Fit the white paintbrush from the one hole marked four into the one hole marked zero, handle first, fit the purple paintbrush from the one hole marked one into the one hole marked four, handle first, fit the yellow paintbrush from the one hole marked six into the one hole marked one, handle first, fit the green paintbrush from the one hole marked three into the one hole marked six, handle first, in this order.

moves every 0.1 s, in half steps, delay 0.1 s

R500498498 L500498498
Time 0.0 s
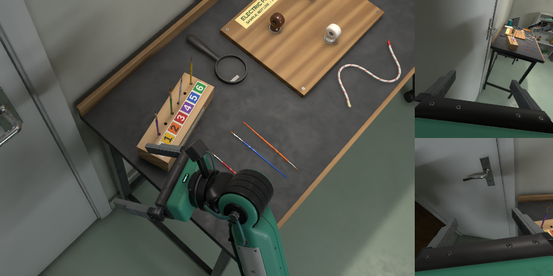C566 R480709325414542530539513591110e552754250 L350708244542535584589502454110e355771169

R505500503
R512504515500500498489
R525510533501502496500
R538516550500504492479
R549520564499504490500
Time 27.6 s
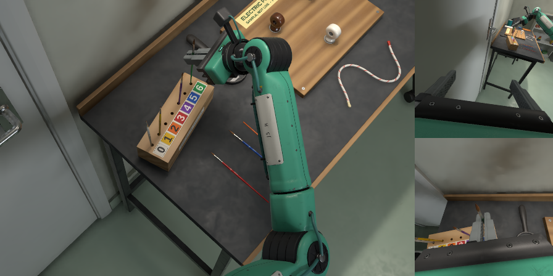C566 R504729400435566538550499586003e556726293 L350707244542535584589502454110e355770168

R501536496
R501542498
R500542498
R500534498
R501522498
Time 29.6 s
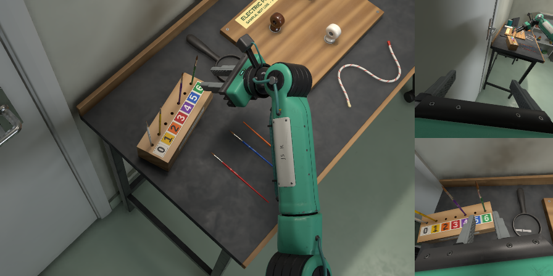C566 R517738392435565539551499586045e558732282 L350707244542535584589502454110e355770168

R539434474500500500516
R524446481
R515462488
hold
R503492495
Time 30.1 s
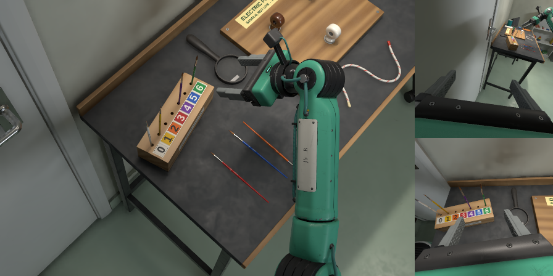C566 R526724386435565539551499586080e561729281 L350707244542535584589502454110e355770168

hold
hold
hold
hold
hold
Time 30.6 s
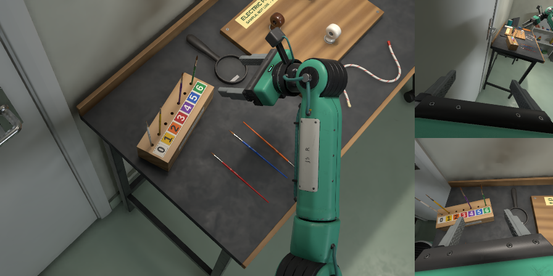C566 R527723386435565539551500586080e561728281 L350707244542535584589502454110e355770168

hold
hold
hold
hold
hold
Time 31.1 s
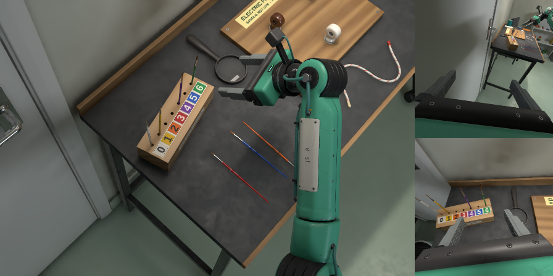C566 R527723386435565539551500586080e561728281 L350707244542535584589502454110e355770168

done
